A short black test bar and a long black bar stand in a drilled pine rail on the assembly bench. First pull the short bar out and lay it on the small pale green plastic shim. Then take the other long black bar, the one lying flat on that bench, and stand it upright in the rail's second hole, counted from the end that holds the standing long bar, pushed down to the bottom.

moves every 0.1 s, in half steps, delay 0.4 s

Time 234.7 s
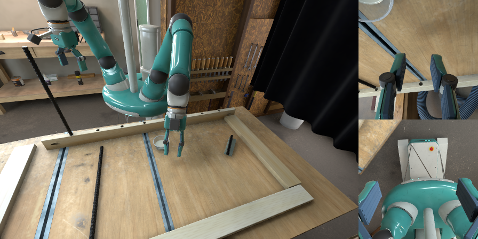C538 R400564407500600500410500543096e382521475 L499610344497590456600499492034e504525435

L381498459499480502500
L382500461499478502500
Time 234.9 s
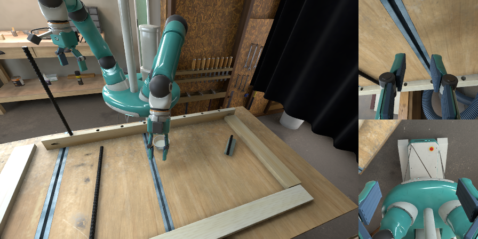C538 R400564407500600500410500543096e382521475 L486610339500590456600499498034e499526430

L388504463497478500500
L400508467497478500500
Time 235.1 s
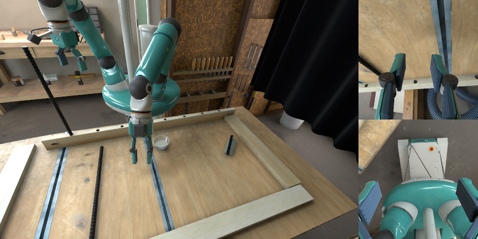C538 R400564407500600500410500543096e382521475 L473610335503589455600499506036e493528425

L432512475497484500500
L466514485497490500500
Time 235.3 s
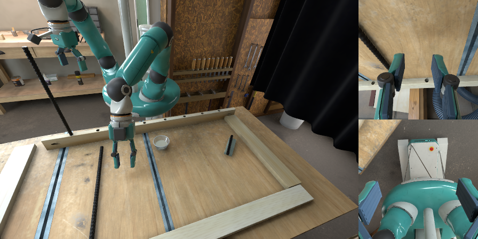C538 R400564407500600500410500543096e382521475 L457610329508589455599500516037e481534417

L489510494
L498502499
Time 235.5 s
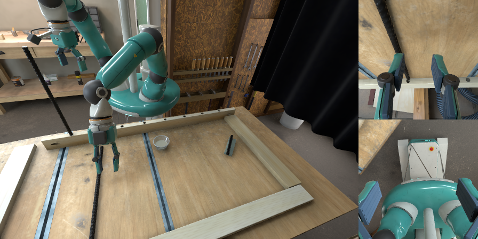C538 R400564407500600500410500543096e382521475 L448611326511589455598499522037e477536414

hold
hold
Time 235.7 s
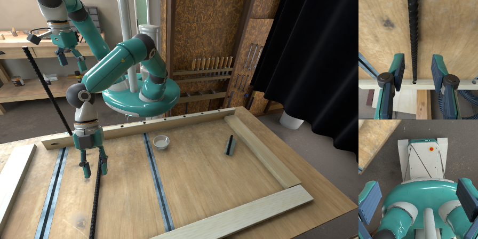C538 R400564407500600500410500543096e382521475 L442613324513588455596499527037e469541410

L505510494
L507522485499500502491
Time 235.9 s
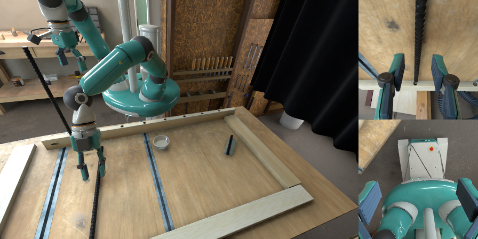C538 R400564407500600500410500543096e382521475 L441614323514588455596500528037e468542409

L505532484
L503534487500500500485
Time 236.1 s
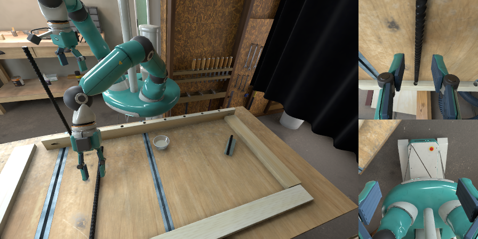C538 R400564407500600500410500543096e382521475 L441614323514588455596500528037e468542409

L502526494
L501514498
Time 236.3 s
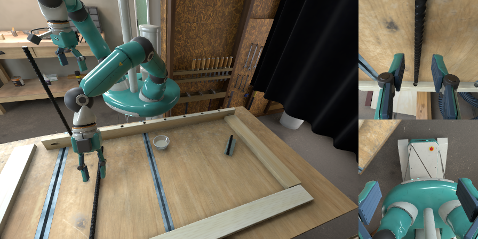C538 R400564407500600500410500543096e382521475 L442616322513588455596500528037e468543409

hold
L500498503
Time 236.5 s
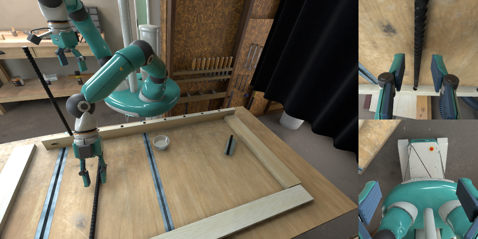C538 R400564407500600500410500543096e382521475 L442620320513588455596500528032e468545407

L500498503500500500478
hold
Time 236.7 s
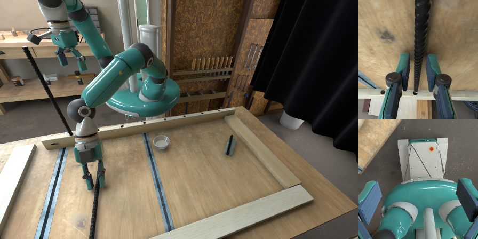C538 R400564407500600500410500543096e382521475 L442622319513588455596500528022e467547406

hold
hold
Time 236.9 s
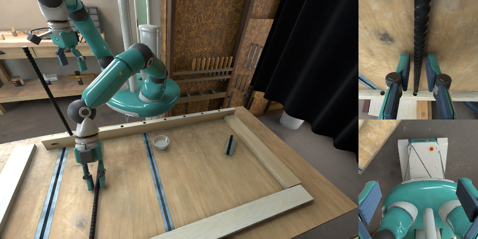C538 R400564407500600500410500543096e382521475 L442623320513588455596500528022e467548406

hold
hold
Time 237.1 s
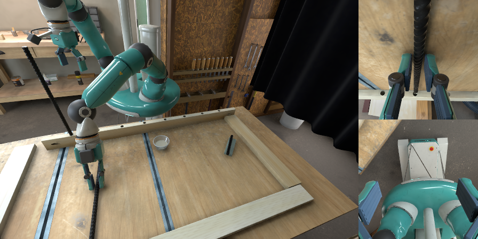C538 R400564407500600500410500543096e382521475 L442623320513588455596500528012e467548406

L500486503
L499472507500500503500
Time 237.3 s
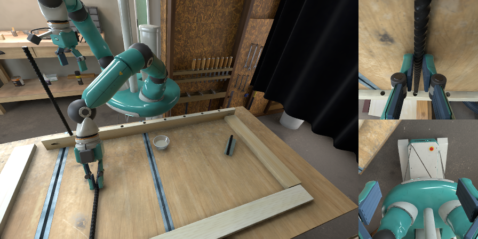C538 R400564407500600500410500543096e382521475 L442623320513588455596500528012e467548406

L497448516505496512500
L496430527512490523500
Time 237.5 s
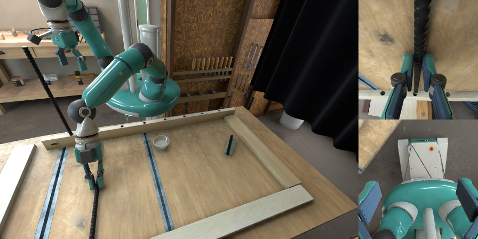C538 R400564407500600500410500543096e382521475 L442623320513588455596500528012e467548406

L495418537517484532500
L498416547521480541500
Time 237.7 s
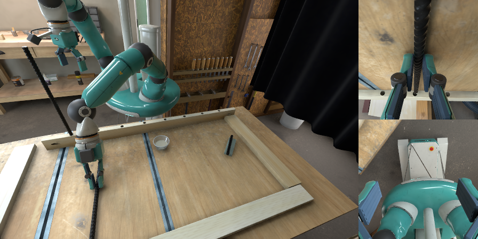C538 R400564407500600500410500543096e382521475 L442622320513588455596500528012e467547406

L499420551524478546500
L501428555526478547500
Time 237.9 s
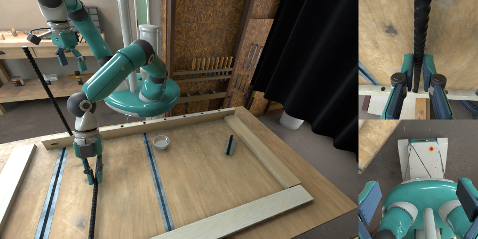C538 R400564407500600500410500543096e382521475 L442616322509590458595505530012e468545407

L500434557526478547500
L500436557526476547500
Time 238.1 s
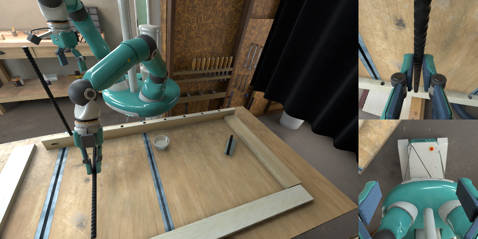C538 R400564407500600500410500543096e382521475 L441608326499594465592514537012e471541410

L502440558527476546500
L503442557526478544500
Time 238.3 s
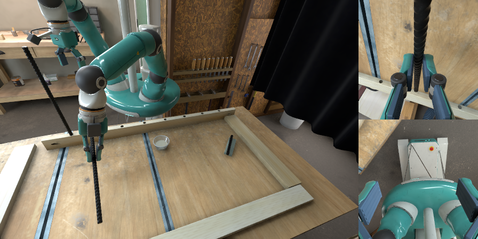C538 R400564407500600500410500543096e382521475 L441600332486595473585526547012e475537413

L503444557524478546500
L503446557526478547500
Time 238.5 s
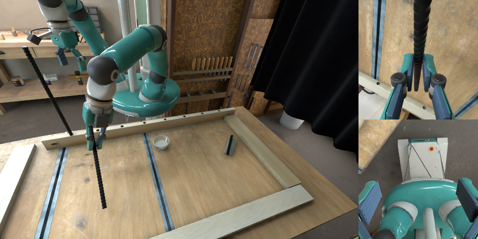C538 R400564407500600500410500543096e382521475 L441594338471594481575535556012e480534416

L503448557526478547500
L504450555526478547500
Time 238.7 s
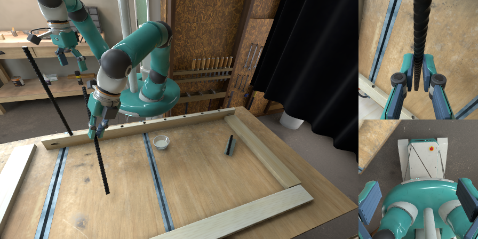C538 R400564407500600500410500543096e382521475 L441588344457589487563540566012e485531420

L504452555524478546500
L505454553524478546500
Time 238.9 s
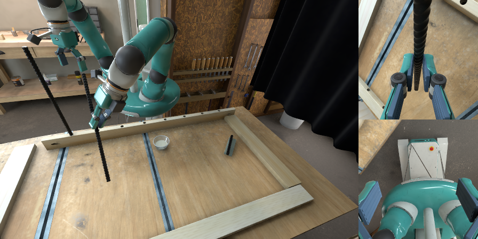C538 R400564407500600500410500543096e382521475 L441583350444582490551544574012e489528424

L505458553526478544500
L505462551527478546500
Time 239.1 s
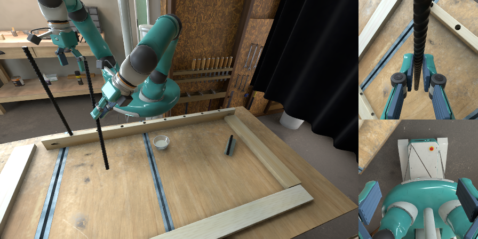C538 R400564407500600500410500543096e382521475 L441578356431572493536544582012e494526429

L503466547526478547500
L503470544524478546500
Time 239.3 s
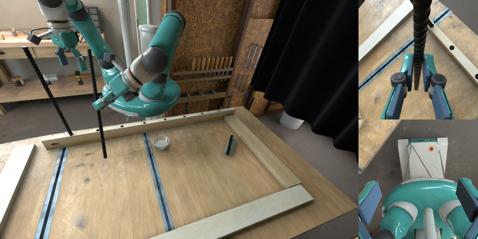C538 R400564407500600500410500543096e382521475 L442573362420560492522541589012e497523434

L503480541526480544500
L504490537524480543500
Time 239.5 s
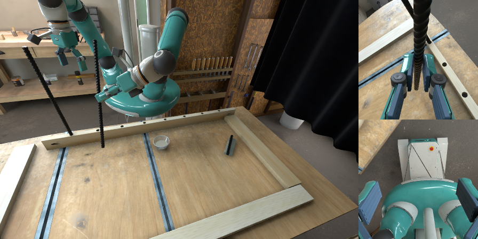C538 R400564407500600500410500543096e382521475 L442569367412546490508534594012e500521440

L504500521517484532500
L502506510511490522500
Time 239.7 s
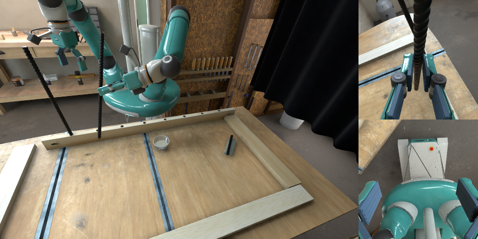C538 R400564407500600500410500543096e382521475 L443566372406531486494525597012e502520445

L502506504
L500502503
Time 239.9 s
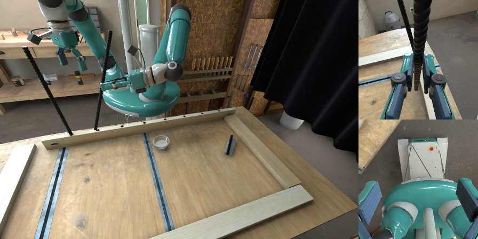C538 R400564407500600500410500543096e382521475 L443564377403514479481511598012e503518450

L499496502500500500500
hold
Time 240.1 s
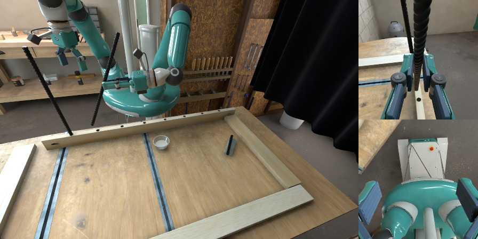C538 R400564407500600500410500543096e382521475 L443565378403508476477506597012e504518450

L502498501
L505506504
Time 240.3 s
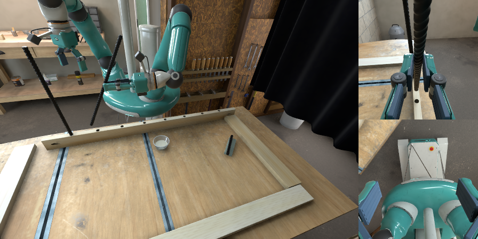C538 R400564407500600500410500543096e382521475 L443566378403505475476504597012e504518449

L509514505
L512518505
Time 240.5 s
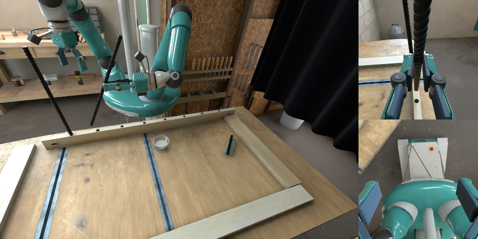C538 R400564407500600500410500543096e382521475 L443566378403506475476504597012e504518449

L513520506
L511518506
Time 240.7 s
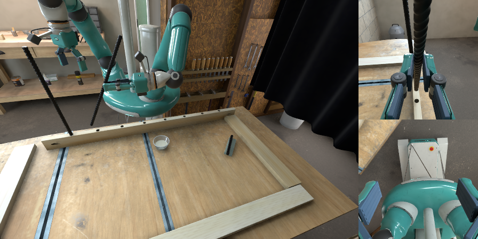C538 R400564407500600500410500543096e382521475 L443566378403506475476504597012e504518449

L509514505
L505510504
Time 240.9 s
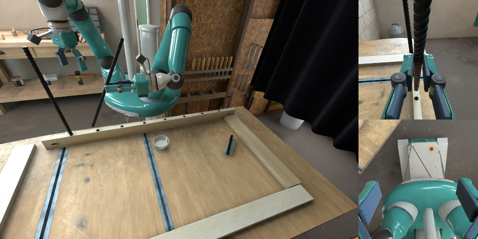C538 R400564407500600500410500543096e382521475 L445569379403506475476504597012e504519448

L503506503
L506502502
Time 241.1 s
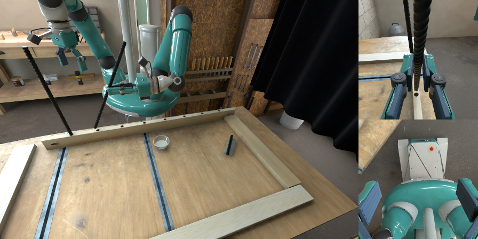C538 R400564407500600500410500543096e382521475 L446571379403506475476504597012e505519448

L507500504
L505496504501500498500
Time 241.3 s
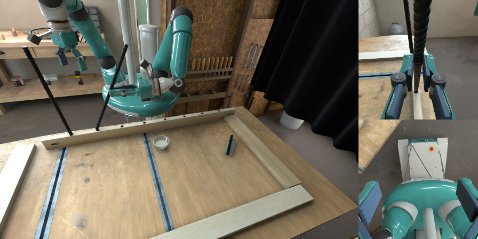C538 R400564407500600500410500543096e382521475 L447573379403505475476504597012e505520447

L497494500502500494500
L479486494505500484500
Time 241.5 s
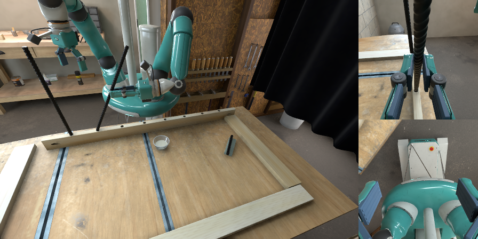C538 R400564407500600500410500543096e382521475 L447574380403506475476504597012e505520446

L463480488509500474500
L452478486510498469500
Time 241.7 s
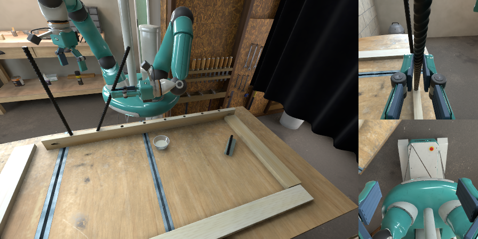C538 R400564407500600500410500543096e382521475 L448574380403506475476504597012e505520446

L449480484511498468500
L447484483511498468500
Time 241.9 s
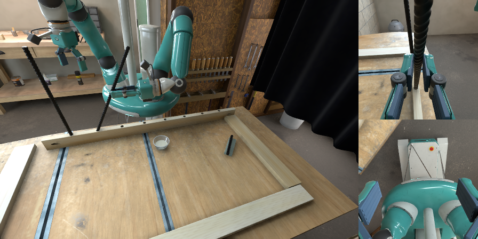C538 R400564407500600500410500543096e382521475 L447574380403509476476504597012e505520447

L447488483510498469500
L457492486509500476500
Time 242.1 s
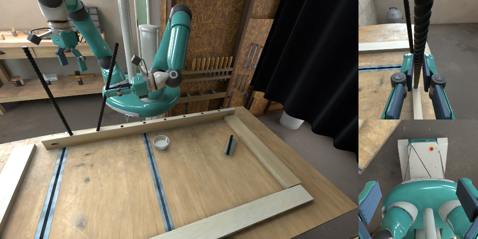C538 R400564407500600500410500543096e382521475 L441571377406524476476502597012e503518451

L472492490505500484500
L487494494
